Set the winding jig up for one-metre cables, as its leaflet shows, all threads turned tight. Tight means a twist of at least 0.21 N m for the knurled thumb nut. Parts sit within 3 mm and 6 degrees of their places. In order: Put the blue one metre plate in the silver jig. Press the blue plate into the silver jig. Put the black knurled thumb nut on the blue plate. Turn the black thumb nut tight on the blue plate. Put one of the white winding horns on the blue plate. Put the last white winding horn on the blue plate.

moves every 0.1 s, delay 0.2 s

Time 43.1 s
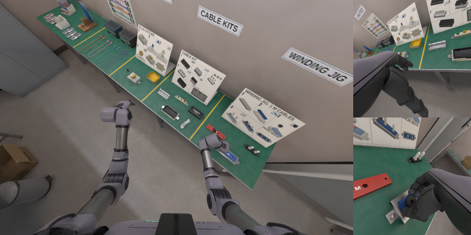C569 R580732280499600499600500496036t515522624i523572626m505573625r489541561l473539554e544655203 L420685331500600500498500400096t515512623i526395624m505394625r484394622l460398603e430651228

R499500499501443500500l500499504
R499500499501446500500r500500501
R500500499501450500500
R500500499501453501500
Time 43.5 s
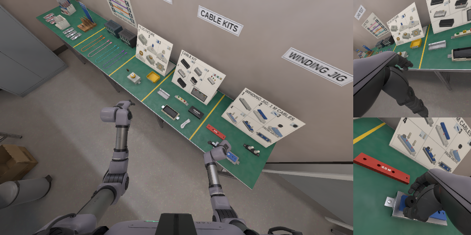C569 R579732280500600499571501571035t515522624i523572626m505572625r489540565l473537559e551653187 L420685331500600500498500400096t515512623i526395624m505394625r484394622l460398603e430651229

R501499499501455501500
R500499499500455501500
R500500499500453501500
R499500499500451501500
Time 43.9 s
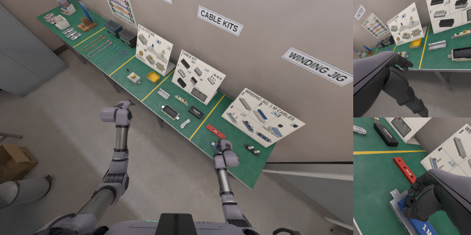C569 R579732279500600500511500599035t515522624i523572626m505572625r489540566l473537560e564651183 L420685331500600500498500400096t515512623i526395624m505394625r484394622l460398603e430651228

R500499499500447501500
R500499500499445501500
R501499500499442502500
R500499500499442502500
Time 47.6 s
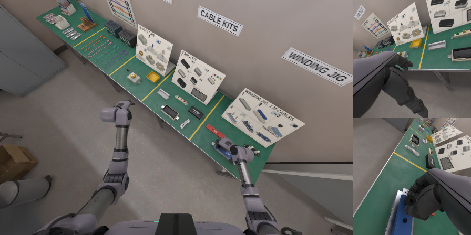C569 R579732279500600498458501591021t514527624i522564625m505563624r488542556l473539552e576650187 L420685331500600500498500400096t515512623i526395624m505394625r484394622l460398603e429651228

R499500501501547499500
R499500501501544499500
R499500501501544499500
R499500502500546499500
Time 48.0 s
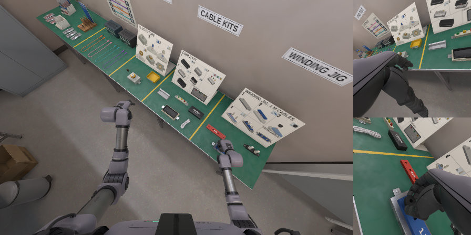C569 R579732279499600500524501597021t514527624i522563625m505563624r488543555l472539551e560652183 L420685331500600500498500400096t515512623i526395624m505394625r484394622l460398603e430651228

R499500502500548499500
R499500502500552499500t504517495m500494498l500501500
R500500502500556499500
R500500502500558499500
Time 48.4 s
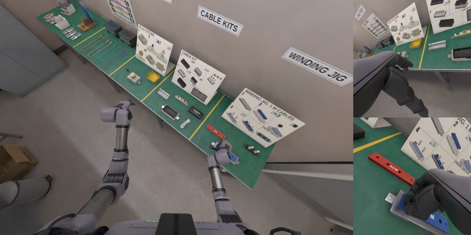C570 R579732279498600500574501567022t514527624i522563625m505563624r488543555l472540551e551653187 L420685331500600500498500400096t515512623i526395624m505394625r484394622l460398603e430651228

R500500502499559499500
R500500502499558499500
R500500502499560499500
R500499501499551499500
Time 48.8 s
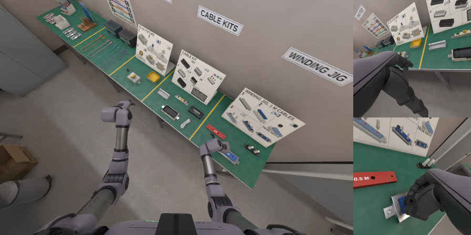C570 R580733279499600501598501479022t514527624i522563625m505563625r488543555l472540551e544654209 L420685331500600500498500400096t515512623i526395624m505394625r484394622l460398603e430651228

R500499501499539500500
R500499501499524500500
R501499502499511500500
R501500502499503500500
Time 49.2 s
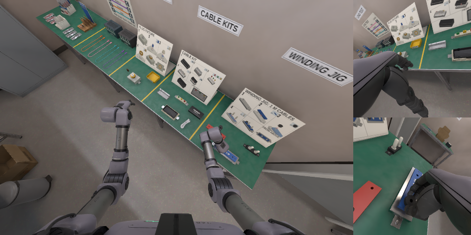C569 R580732279500600501571500429022t514527624i522564625m505563625r488543555l472540551e546653223 L420685331500600500498500400096t515512623i526395624m505394625r484394622l460398603e430651228

hold
R500500501
Rt505517496
hold
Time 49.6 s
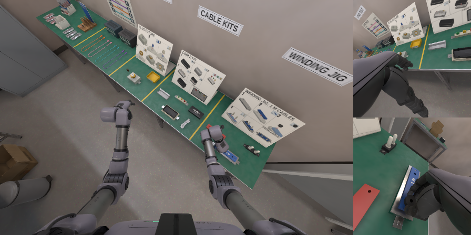C570 R580733279500600500569500427021t514527624i522564625m505563625r488543555l472540551e547652225 L420685331500600500498500400096t515512623i526395624m505394625r484394622l460398603e430651228

hold
R501500501
Rt502509498i499494499m500497499
Rt500501500i500499500m500499500
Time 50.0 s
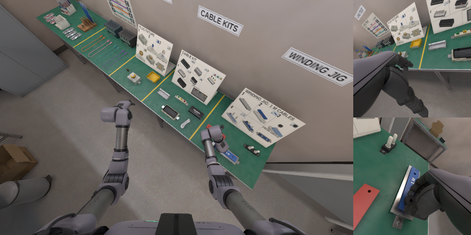C570 R580732279500600500569500427023t515526624i522564626m505564625r488543555l472540551e547652225 L420685331500600500498500400096t515512623i526395624m505394625r484394622l460398603e430651228

R501500502500499500500t500499500i500501500m500501500
R501500502500497500500
R500500502500490500500t500499500i500501500m500501500
R500499501500479500500i500501500m500501500
R500500501501465500500t501496500i500504500m500504500
R499500501501453500500i501507500m500507500r500498504l500498504
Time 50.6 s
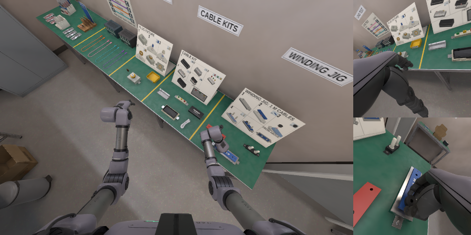C569 R580732279500600500579500439026t514525624i522566626m505566625r488543555l472540551e545653221 L420685331500600500498500400096t515512623i526395624m505394625r484394622l460398603e430651228

R498500500500445500500i501505500r500499505l501497505
R498500499500444500500t500499500m500503500r500500506l501498506
R499501499501443500500r500499506l500499505
R499500499501442500500m500499500
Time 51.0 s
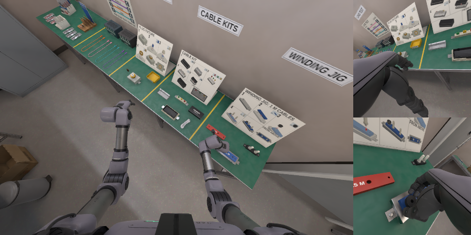C569 R579732280499600499600501507036t515521624i523572626m505573625r488542560l473538556e544655203 L420685331500600500498500400096t515512623i526395624m505394625r484394622l460398603e430651228

R499500499501444500500r500498504
R500500499501447500500
R500500499501450500500t500501500r500500501
R500500499501452501500
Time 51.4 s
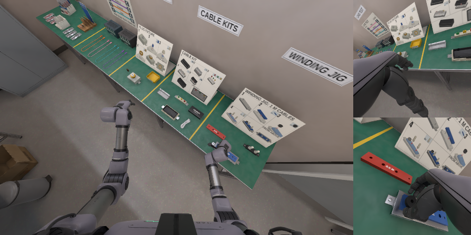C570 R579733280500600499565501576036t515521625i523572626m505572625r489540566l473537559e551653187 L420685331500600500498500400096t515512623i526395624m505394625r484394622l460398603e430651229

R500500499501455501500
R500500499500455501500
R500500499500454501500
R500499499500453501500
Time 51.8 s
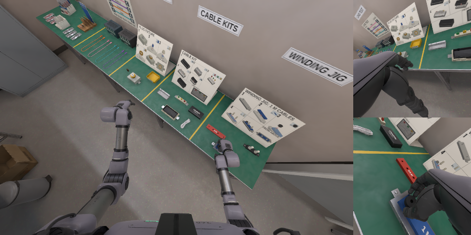C569 R579733279501600500503500600035t515522624i523572626m505572625r489540566l473537559e563652183 L420685331500600500498500400096t515512623i526395624m505394625r484394622l460398603e430651228

R500499500500449501500
R500499500499444501500
R500499500499443502500
R500499500499443502500
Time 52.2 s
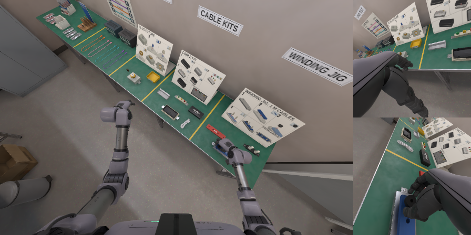C570 R579733279502600500435501576035t515522624i523572626m505572625r489540566l473537559e580649191 L420685331500600500498500400096t515512623i526395624m505394625r484394622l460398603e430651228

R501499499499443502500
R501499500498442501500
R500499500498442501500
R499499500498444501500
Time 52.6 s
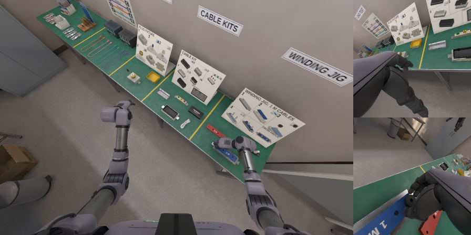C569 R580733278501600501400501505035t515522624i523572626m505572625r489540566l473537559e582649212 L420685331500600500498500400096t515512623i526395624m505394625r484394622l460398603e430651228

R500499499498453500500
R500499500498465500500
R500499500498482500500
R499499500
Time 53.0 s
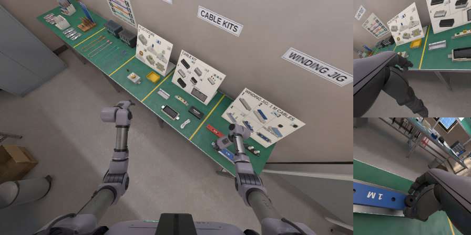C569 R580733278500600501419500442035t515522624i523572626m505572625r489540566l473537559e573649229 L420685331500600500498500400096t515512623i526395624m505394625r484394622l460398603e430651228

hold
hold
Rt500502500i500497500m500498500
R500500500500499500500t500505500i499493500m500495500
Rt500505500m500495500
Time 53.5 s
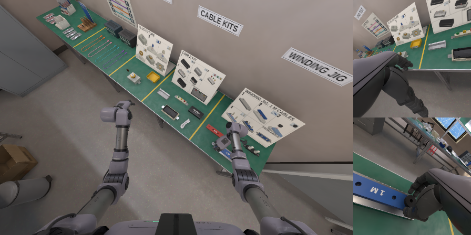C569 R580732278500600500422500438035t515522624i523572626m505572625r489540566l473537559e572648231 L420685331500600500498500400096t515512623i526395624m505394625r484394622l460398603e430651228

R500500500500500500500t500505500i499493500m500495500
Rt500499500i499493500m500495500
Rt500499500i500498500m500495500
Rt500503500i500496499m500499500
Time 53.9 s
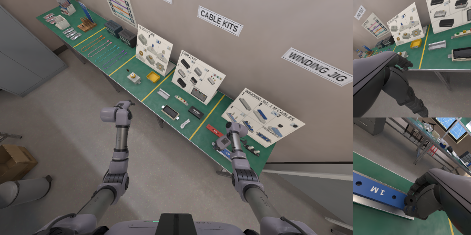C569 R580732278500600500422500437025t515526625i522565626m505566625r489540566l473537559e572648231 L420685331500600500498500400096t515512623i526395624m505394625r484394622l460398603e430651228

Rt501511498i500494498m500498499r500500499
Rt501517495i499491497m500496497r500500497l500500498
Rt501518495i499490497m500494497
R500500500500502500500i499489497m500493497r500500497l500500497
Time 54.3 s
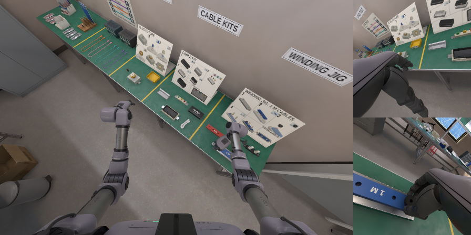C569 R580732278500600500422500437022t515527625i522563626m505564625r489540565l473537559e572648231 L420685331500600500498500400096t515512623i526395624m505394625r484394622l460398603e430651228

R499500500500512500500r500500497
R499500500500524500500t501517496l500500498
R499500500500539500500t502518495m500493497r500500497l500500498
R499500501501552500500l500500498
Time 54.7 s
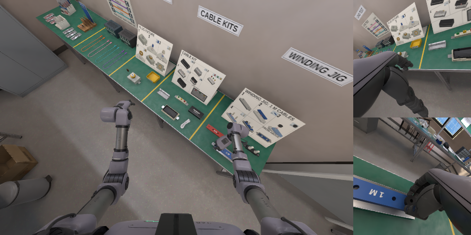C569 R580733278500600499413500451021t514527624i522563626m505564625r489540561l473537556e575649227 L420685331500600500498500400096t515512623i526395624m505394625r484394622l460398603e430651228

R499500501501556500500t503519494i499489496m500492497r500501497l500501498
R499500501501558500500l500501498
R499500501501559500500
R499500502501559500500t503519495r500501498l500501498
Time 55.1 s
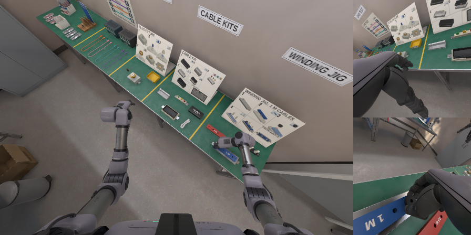C570 R579733278501600499404501526021t515527624i522562626m505564625r488541558l473538553e583649207 L420685331500600500498500400096t515512623i526395624m505394625r484394622l460398603e429651229

R499500502502558500500
R500500502502557500500
R500500501502553499500
R500500501501549499500
